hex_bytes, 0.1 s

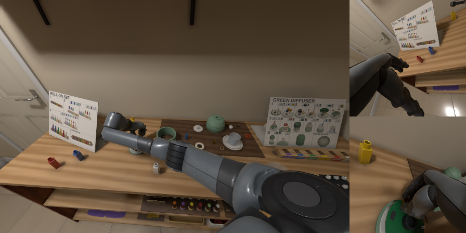R -221 551 511, 0 100 -1, 66 1 75, 9, tips 17 32 123, 24 58 124, 6 57 124, -14 43 56. L -548 320 72, -1 100 -1, 43 -1 -90, 96, tips 17 13 122, 29 -106 123, 6 -107 125, -18 -107 121. Base. Head -25 38. Camera 612, 0 62 79, 100 0 0

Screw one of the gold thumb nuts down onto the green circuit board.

800800800800800800FFF80A7D380E80080E80980081480C800800800800800800800800800000800800800800800800800800800800800800800800800800800
